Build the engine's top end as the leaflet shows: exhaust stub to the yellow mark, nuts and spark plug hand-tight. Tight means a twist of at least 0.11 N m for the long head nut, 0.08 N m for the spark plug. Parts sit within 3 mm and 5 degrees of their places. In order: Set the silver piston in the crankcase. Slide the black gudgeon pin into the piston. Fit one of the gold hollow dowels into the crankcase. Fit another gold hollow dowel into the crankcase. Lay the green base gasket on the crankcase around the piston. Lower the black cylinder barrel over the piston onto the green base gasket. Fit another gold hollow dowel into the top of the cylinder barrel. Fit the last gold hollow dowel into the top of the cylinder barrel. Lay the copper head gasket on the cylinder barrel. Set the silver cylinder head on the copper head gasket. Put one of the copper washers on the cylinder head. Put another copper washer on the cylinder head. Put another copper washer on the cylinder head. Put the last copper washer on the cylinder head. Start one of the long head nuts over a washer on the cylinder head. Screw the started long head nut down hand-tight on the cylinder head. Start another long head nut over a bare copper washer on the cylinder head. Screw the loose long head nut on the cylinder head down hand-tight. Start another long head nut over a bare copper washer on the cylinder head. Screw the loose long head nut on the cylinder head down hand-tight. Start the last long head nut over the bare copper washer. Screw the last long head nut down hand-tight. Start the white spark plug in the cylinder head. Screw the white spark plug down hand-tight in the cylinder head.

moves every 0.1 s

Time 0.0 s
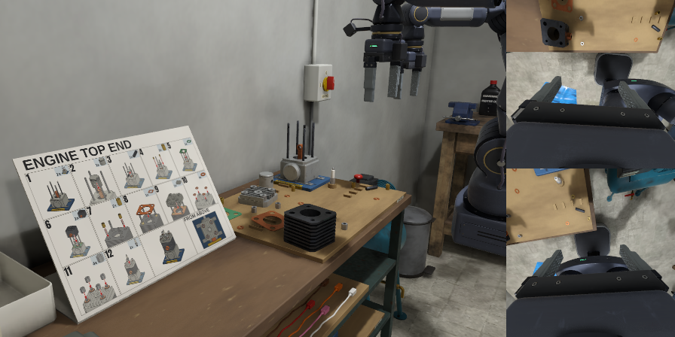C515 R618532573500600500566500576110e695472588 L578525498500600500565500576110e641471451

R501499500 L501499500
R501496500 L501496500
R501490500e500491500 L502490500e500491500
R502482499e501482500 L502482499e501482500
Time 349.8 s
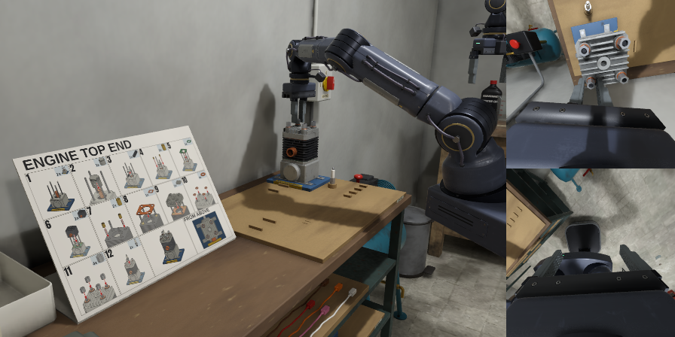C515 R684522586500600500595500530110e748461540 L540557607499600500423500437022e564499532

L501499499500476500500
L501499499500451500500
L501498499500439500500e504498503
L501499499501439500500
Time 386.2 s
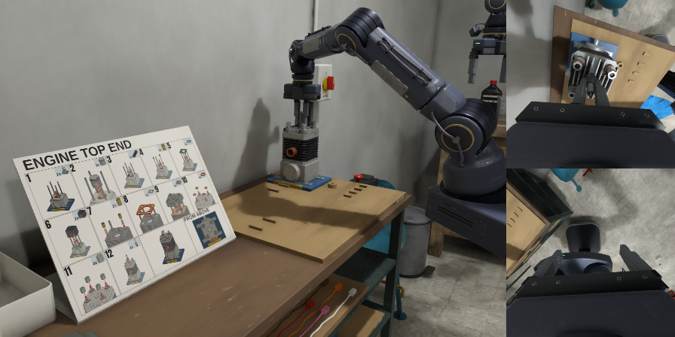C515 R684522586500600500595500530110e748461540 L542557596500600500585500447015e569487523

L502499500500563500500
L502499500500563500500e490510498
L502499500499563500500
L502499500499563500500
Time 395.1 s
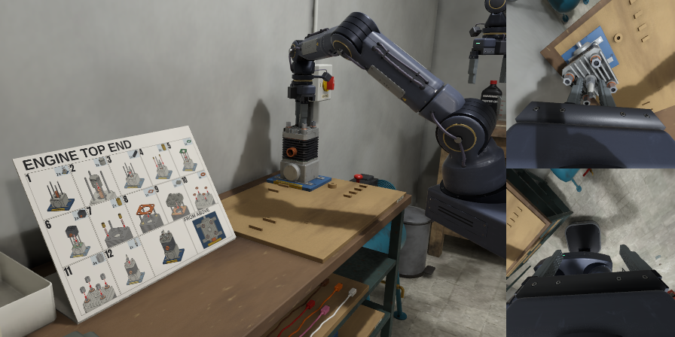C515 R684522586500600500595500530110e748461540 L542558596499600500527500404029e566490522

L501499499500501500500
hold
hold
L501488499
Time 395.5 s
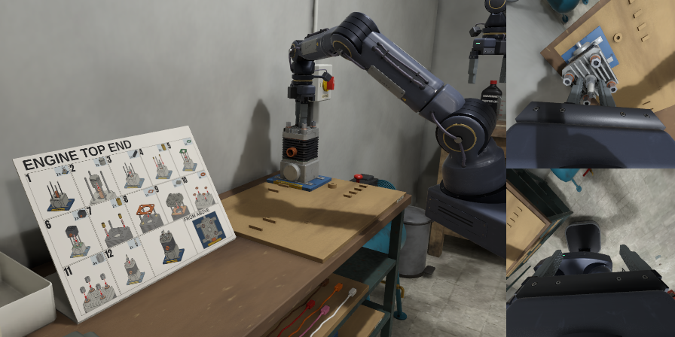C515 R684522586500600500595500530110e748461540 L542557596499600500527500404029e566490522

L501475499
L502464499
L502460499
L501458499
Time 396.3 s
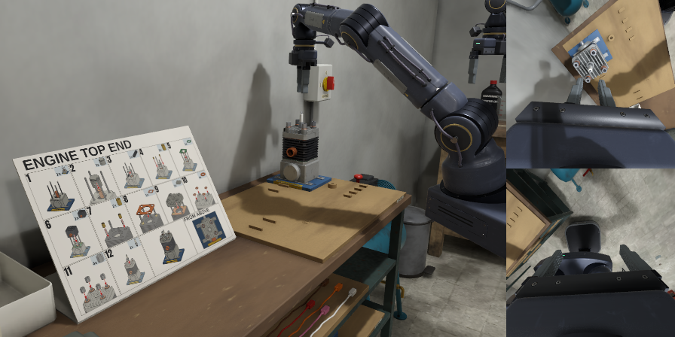C515 R684522586500600500595500530110e748461540 L542530596499600500527500404029e572485524

hold
L500500499
hold
hold
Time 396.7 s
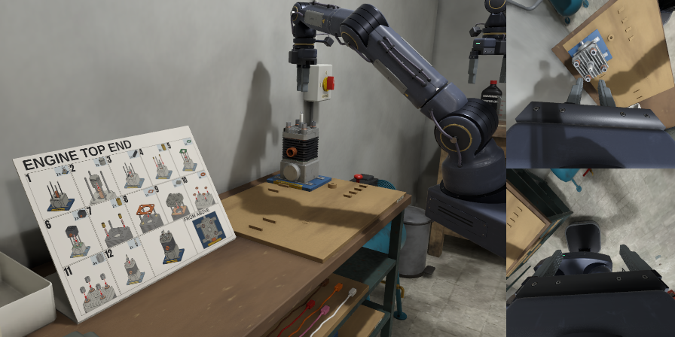C515 R684522586500600500595500530110e748461540 L542530596499600500526500404029e572485525

hold
hold
hold
hold
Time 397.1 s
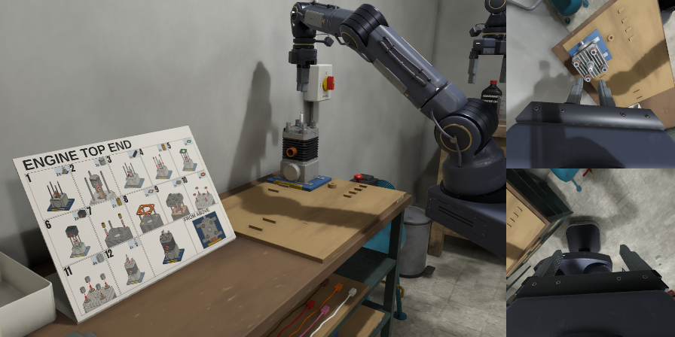C515 R684522586500600500595500530110e748461540 L542530596499600500527500404029e572485525

hold
hold
hold
hold
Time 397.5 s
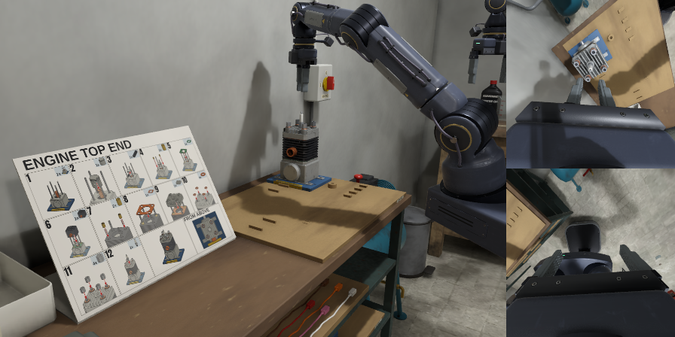C515 R684522586500600500595500530110e748461540 L542530596499600500527500404029e572485525

done
